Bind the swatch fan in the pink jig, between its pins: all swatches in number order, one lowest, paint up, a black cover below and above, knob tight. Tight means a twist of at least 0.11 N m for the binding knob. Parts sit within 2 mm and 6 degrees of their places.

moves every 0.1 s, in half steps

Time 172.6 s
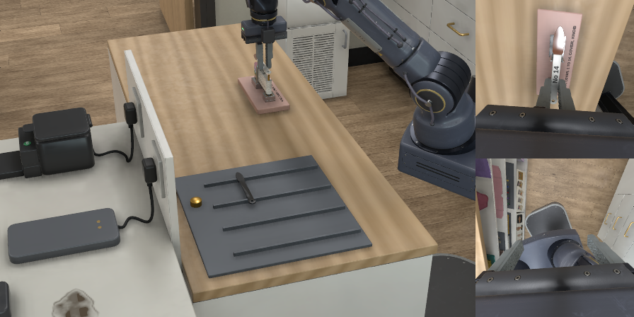C532 R635685748500600500586500552110e713626740 L514728730500600500596500527011e548646663

hold
hold
hold
L503502499
L504506497
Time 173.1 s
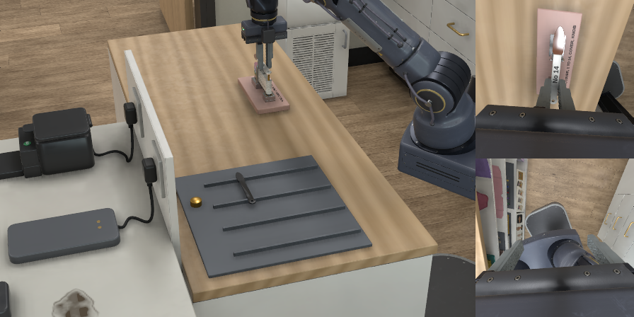C532 R635685748500600500586500552110e713626740 L514728730500600500596500527011e548646663

L502510496
L501512498e492508498
L503518499e491510500
L503522499500500500507e492510503
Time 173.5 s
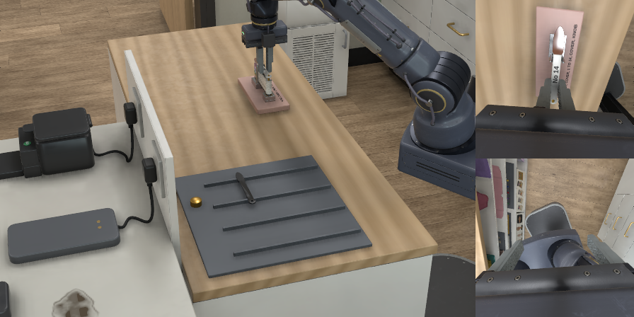C532 R635685748500600500586500552110e713626740 L514731730500600500596500527011e546647663

L501516498
hold
hold
hold
hold
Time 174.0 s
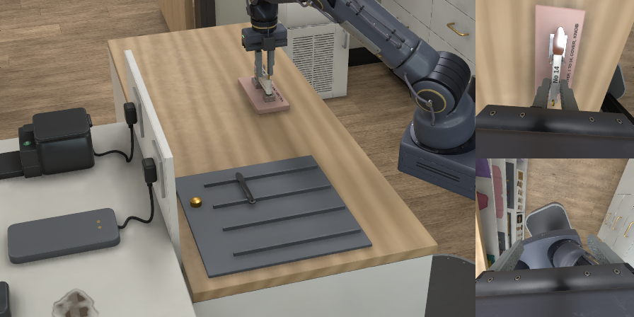C532 R635685748500600500586500552110e713626740 L514733730500600500596500527018e546648663

L502474496
L500452487
L497448453
L494466416
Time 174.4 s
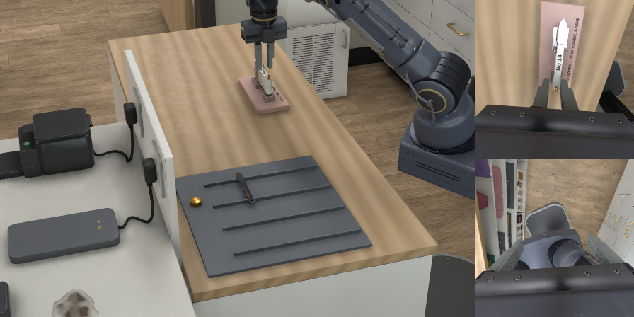C532 R635685749500600499586500552110e713626740 L514725724500600500596500527018e548644659

L491484390
L491498383
L491508383
L491512383
